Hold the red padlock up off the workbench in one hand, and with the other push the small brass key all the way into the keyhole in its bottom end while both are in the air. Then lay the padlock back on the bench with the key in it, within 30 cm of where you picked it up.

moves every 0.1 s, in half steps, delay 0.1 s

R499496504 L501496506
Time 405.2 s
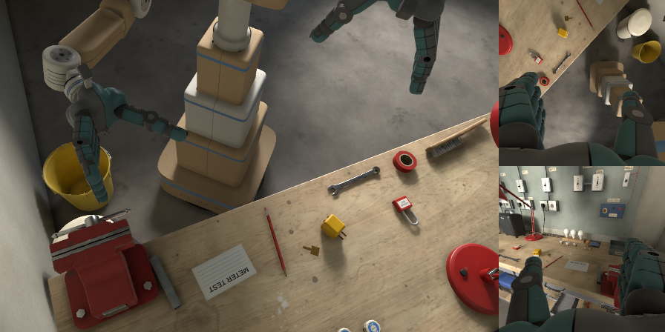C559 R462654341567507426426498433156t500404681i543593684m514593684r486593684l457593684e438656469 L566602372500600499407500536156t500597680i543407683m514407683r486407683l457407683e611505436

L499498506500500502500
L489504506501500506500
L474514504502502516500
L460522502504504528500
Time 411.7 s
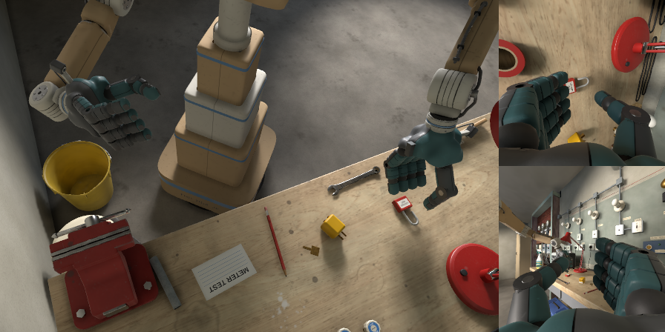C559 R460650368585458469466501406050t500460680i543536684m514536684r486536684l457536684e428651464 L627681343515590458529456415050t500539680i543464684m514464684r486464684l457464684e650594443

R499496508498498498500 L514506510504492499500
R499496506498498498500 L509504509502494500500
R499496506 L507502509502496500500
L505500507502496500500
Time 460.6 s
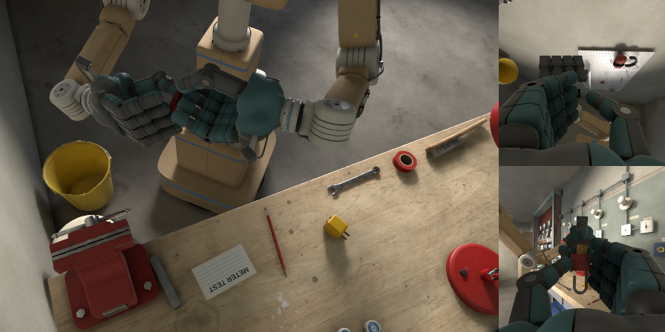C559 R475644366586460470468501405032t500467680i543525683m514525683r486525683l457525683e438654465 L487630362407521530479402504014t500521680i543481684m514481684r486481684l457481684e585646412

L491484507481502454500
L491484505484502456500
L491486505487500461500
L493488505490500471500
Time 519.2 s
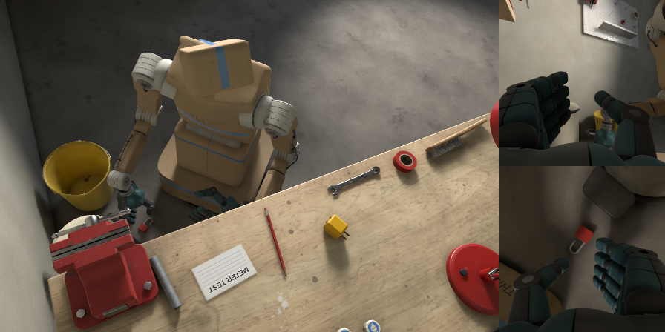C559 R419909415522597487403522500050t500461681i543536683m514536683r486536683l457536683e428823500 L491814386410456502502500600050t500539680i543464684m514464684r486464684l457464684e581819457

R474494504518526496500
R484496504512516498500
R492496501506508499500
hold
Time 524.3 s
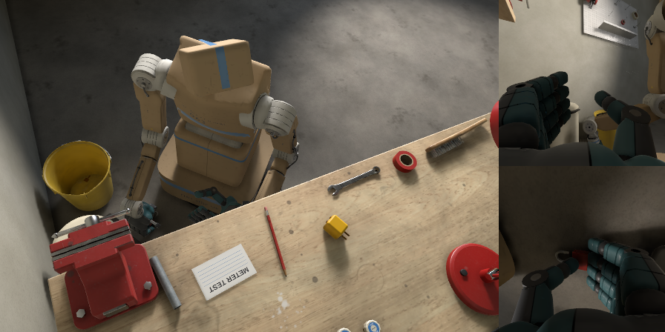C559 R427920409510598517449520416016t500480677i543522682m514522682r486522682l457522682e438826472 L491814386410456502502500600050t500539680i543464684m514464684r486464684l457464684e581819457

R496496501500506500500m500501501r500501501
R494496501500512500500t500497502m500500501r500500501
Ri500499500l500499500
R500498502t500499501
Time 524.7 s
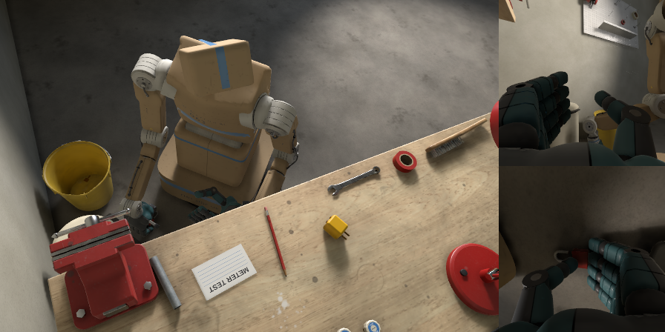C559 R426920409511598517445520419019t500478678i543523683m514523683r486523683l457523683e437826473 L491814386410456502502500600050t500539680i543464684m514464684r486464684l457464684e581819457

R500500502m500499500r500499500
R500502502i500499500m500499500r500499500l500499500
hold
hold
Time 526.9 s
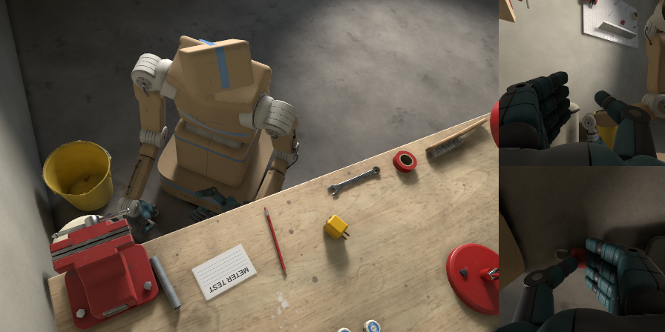C559 R426915410513597520445524420013t500479680i543518682m514518682r486518682l457518682e436826473 L491814386410456502502500600050t500539680i543464684m514464684r486464684l457464684e581819457

hold
R498494500
R498496500502500500500
hold
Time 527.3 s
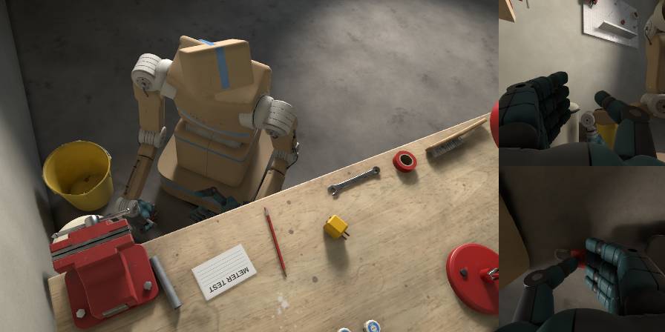C559 R426913410515596522446526420013t500479680i543518682m514518683r486518683l457518682e435826472 L491814386410456502502500600050t500539680i543464684m514464684r486464684l457464684e581819457

hold
R505490503
R510480503496500501500
R520464499492496497500
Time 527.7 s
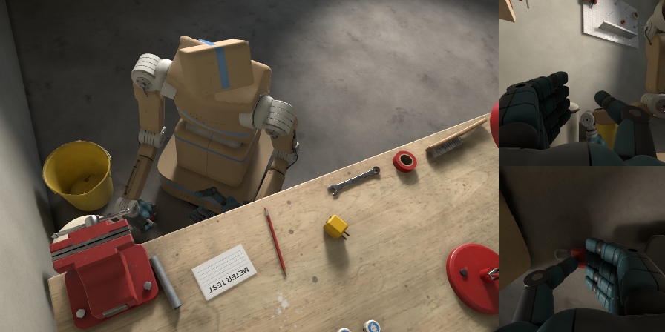C559 R427911410515596522446527420013t500479680i543518683m514518683r486518683l457518682e435826472 L491814386410456502502500600050t500539680i543464684m514464684r486464684l457464684e581819457

R527450494487492492500
R537434487479484481500
R542420482472476472500
R543410476465468465500
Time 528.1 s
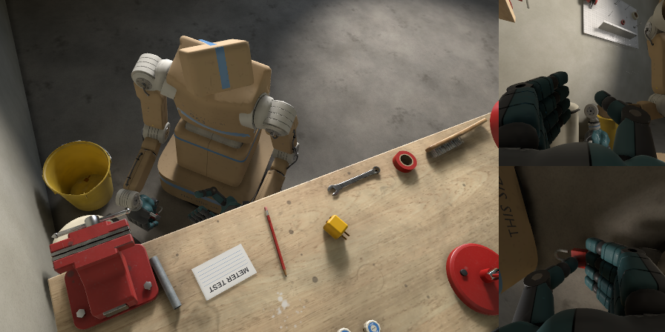C559 R433900408523597511455520413013t500479680i543518683m514518683r486518683l457518682e439826478 L491814386410456502502500600050t500539680i543464684m514464684r486464684l457464684e581819457

R544406472460462459500
R543402472460460457500
R541400476460460457500
R537396479458458461500
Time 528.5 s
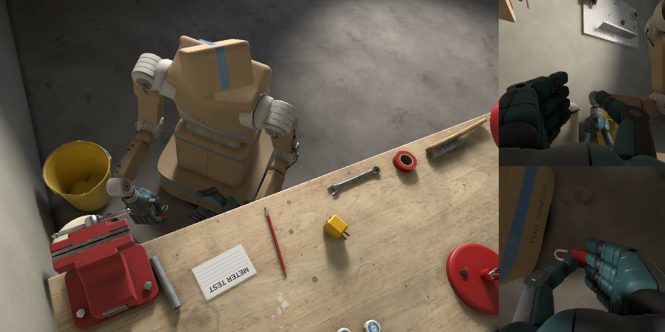C559 R443879401549587493485501401013t500479680i543518683m514518683r486518683l457518682e431825485 L491814386410456502502500600050t500539680i543464684m514464684r486464684l457464684e581819457

R536396483459458465500
R534394485457458468500
R531392488455460470500
R524390486454460472500
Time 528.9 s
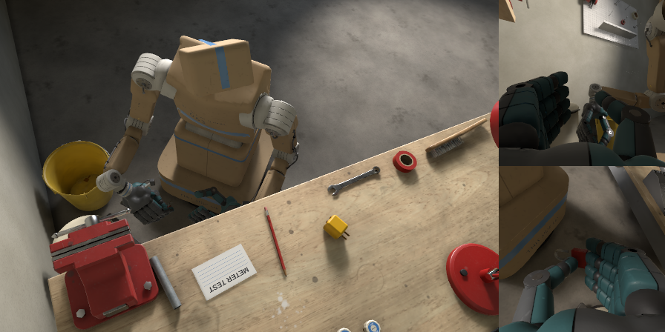C559 R451857398571569487512470406013t500479680i543518683m514518683r486518683l457518682e420823486 L491814386410456502502500600050t500539680i543464684m514464684r486464684l457464684e581819457

R518390485450458473500
R511390480448458475500
R505388475444460476500
R498388474442462478500
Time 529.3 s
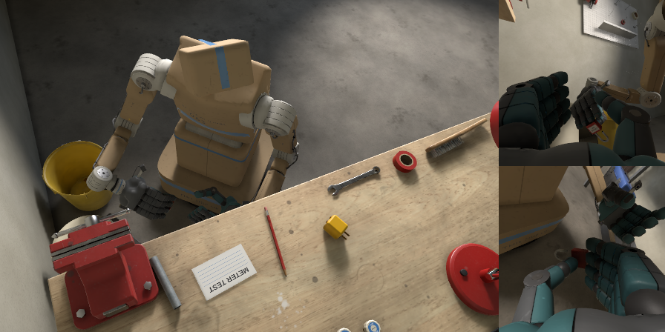C559 R455833394586550489530434431013t500479680i543518683m514518683r486518683l457518682e409820481 L491814386410456502502500600050t500539680i543464684m514464684r486464684l457464684e581819457

R494390473440464478500
R494392475441468480500
R499400478445472481500t500526487m500493498r500493498
R512422484455478484500
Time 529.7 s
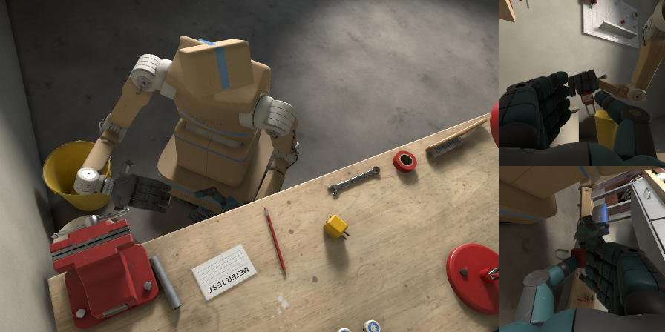C559 R454810389594533495530408475013t500479680i543518683m514518683r486518683l457518682e398815471 L491814386410456502502500600050t500539680i543464684m514464684r486464684l457464684e581819457

R527446488466484489500
R539472492479492493500
R542490496491496495500
R534500497
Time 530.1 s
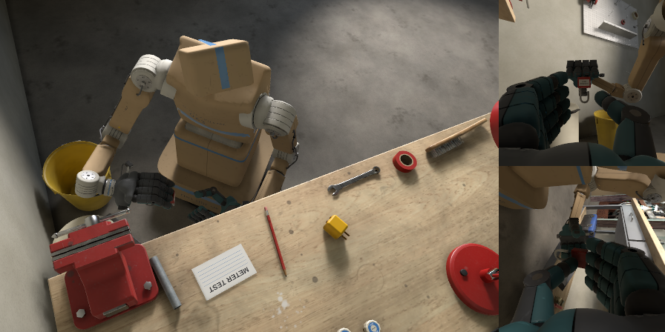C559 R461801387597525498525403499013t500479680i543518683m514518683r486518683l457518682e400815463 L491814386410456502502500600050t500539680i543464684m514464684r486464684l457464684e581819457

R522500499
R510500501
hold
hold
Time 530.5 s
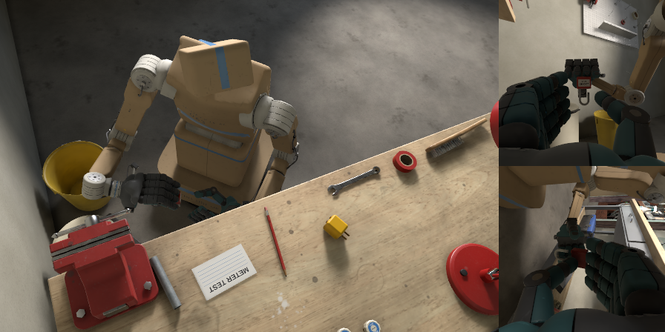C559 R465801386597524499524403499013t500479680i543518683m514518683r486518683l457518682e406818462 L491814386410456502502500600050t500539680i543464684m514464684r486464684l457464684e581819457

R500496502498500500500
hold
hold
R508498497 L498494500500500498500
R517498494 L498490500
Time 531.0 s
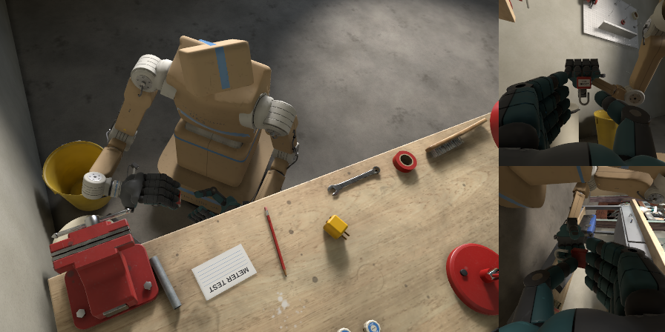C559 R465801386597524499524403500013t500479680i543518683m514518683r486518683l457518682e406818462 L491814386410456502502500600050t500539680i543464684m514464684r486464684l457464684e581819457

R527496490 L496486499499498496500
R533496489 L494484499
R531496490 L494480499499498496500
R521496493 L494480497501496494500
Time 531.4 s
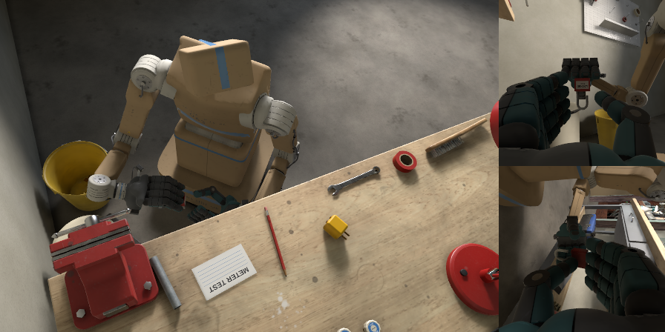C559 R470801384597524499524403500013t500479680i543518683m514518683r486518683l457518682e413820459 L490812385409458501501500600050t500539680i543464684m514464684r486464684l457464684e582819458

R510496499 L492480497501496494500
L490482499499498496500
L488482500500500498500
L486486500500500498500
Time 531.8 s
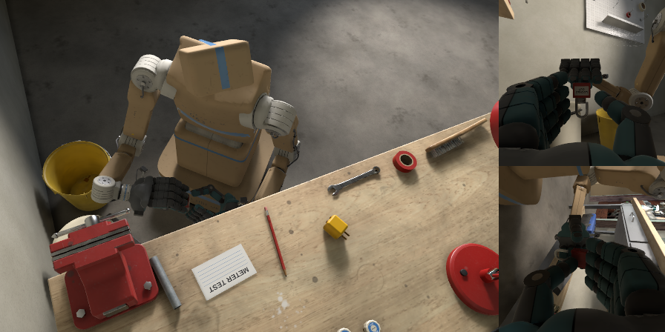C559 R473801383597524499524403500013t500479680i543518683m514518683r486518683l457518682e417820457 L488808385408462499499500600050t500539680i543464684m514464684r486464684l457464684e582819459

L486488500
L486492502
L490492501
L494494501
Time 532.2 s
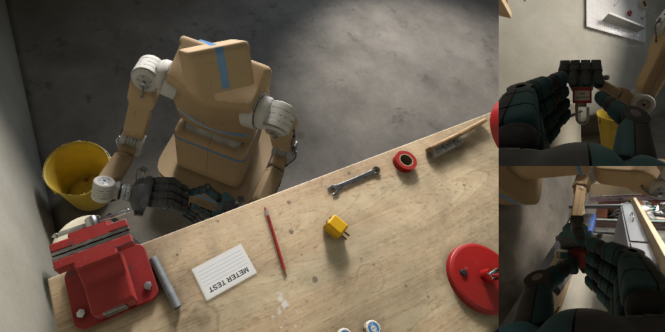C559 R473801383597524499524403500013t500479680i543518683m514518683r486518683l457518682e417820457 L485806385407463499499500600050t500539680i543464684m514464684r486464684l457464684e579819460

L496496501
hold
hold
Lt500497500i500504500m500504500r500504500l500504500
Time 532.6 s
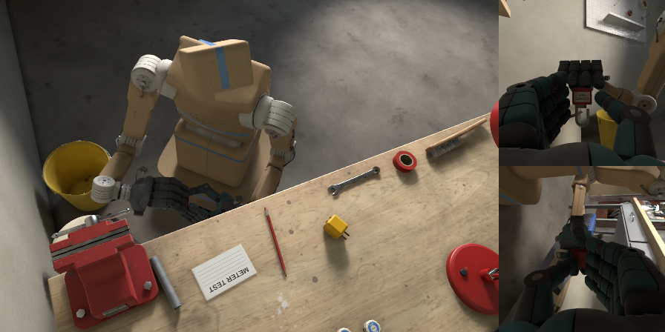C559 R473801383597524499524403500013t500479680i543518683m514518683r486518683l457518682e417820457 L484806384407462499499500600050t500539680i543464684m514464684r486464684l457464684e578820460

Rt500527486m500494498r500494498 Lt500495500i500506500m500506500r500506500l500506500
hold
Lt500495500i500506500m500506500r500506500l500506500
Lt500495500i500506500m500506500r500506500l500506500
Lt500495500i500506500m500506500r500506500l500506500
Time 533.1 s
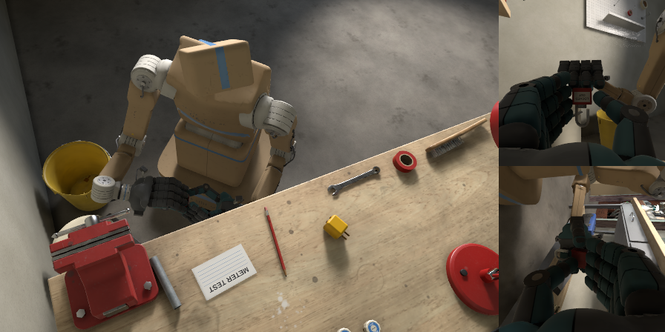C559 R473801383597524499524403500013t500479679i543518683m514518683r486518683l457518682e417820457 L484806384407462499499500600040t500536680i543470684m514470684r486470684l457470684e578820460

Lt500500501i500506500m500502500r500500499l500506500
Lt500501500i500507499m500500499r500499499l500507499
hold
hold
hold
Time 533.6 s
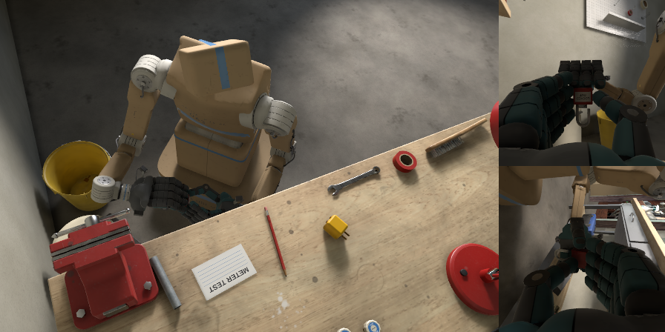C559 R473801383597524499524403500013t500479679i543518683m514518683r486518683l457518683e417820457 L484806384407463499499500600037t500536681i543473684m514473684r486473684l457473684e578820460

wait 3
Lt500494498i500503499m500503499r500503499l500503499
Lt500484495i500507498m500507498r500507498l500507498
Lt500474491i500511496m500511496r500511496l500511496
Lt500473490i500513496m500513496r500513496l500513496
hold
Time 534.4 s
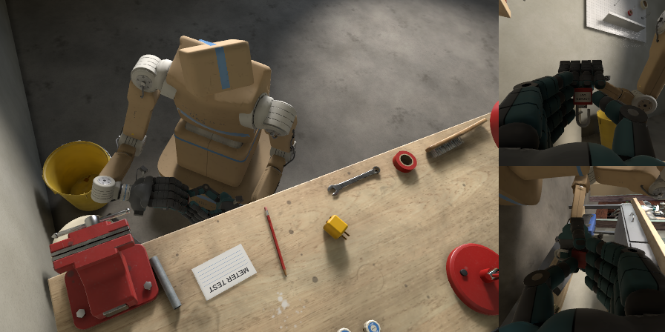C559 R473801383597524499524403500013t500479679i543518683m514518683r486518683l457518683e417820457 L484806384407462499499500600033t500533679i543474683m514474683r486474683l457474683e578820460

Lt500475491
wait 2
Rt500514494i500495499m500497500r500497500l500495499
Rt500499500i500499500m500499500r500499500l500499500
Ri500501500m500501500r500501500l500501500
